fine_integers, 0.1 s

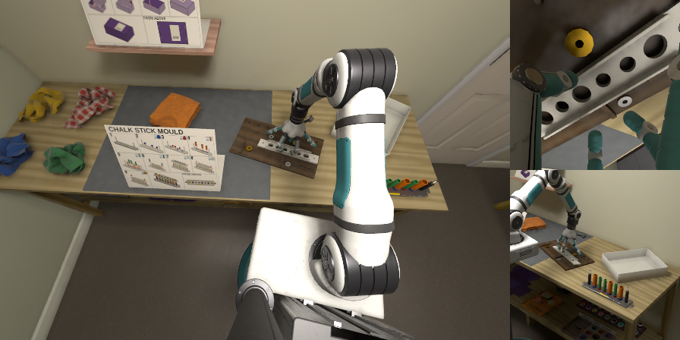R 554 150 66, -23 3 -97, -96 13 23, 70, tips 0 -43 147, 113 -37 129, 25 35 147, -25 35 147, -113 -36 129. Base. Head 12 64. Camera 4 201 895, 43 9 -90, 21 -98 0
55369,15047,6619,19543,-22465,-2644,6975,0,-4282,14676,11262,-3667,12938,2525,3461,14664,-2506,3491,14687,-11281,-3645,12913,0,0,0,2082,11182

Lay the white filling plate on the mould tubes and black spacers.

55335,15023,5837,19451,-22356,-2869,6977,0,-4283,14663,11265,-3669,12958,2485,3446,14656,-2505,3471,14681,-11308,-3655,12886,1,3,0,2069,11178
